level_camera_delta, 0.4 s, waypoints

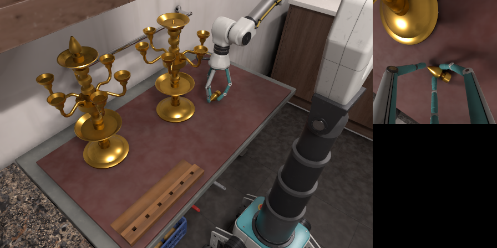R 119 757 928, -8 99 -11, 58 14 81, 40, tips 0 -34 200, 20 10 202, -20 10 202. Base. Camera 791, 0 70 71, 100 -1 0

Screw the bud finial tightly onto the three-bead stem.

R509473513498500502485t500501499i494499499m505499499 B500500500
